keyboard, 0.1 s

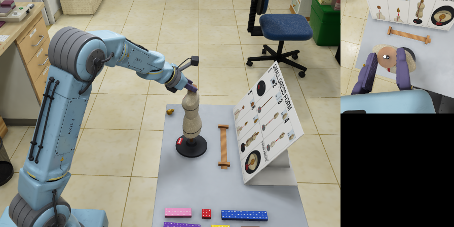R 57 663 886, 71 67 24, 33 0 -95, 32. Base. Camera 971, -2 66 75, 100 3 0

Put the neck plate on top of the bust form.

> z17
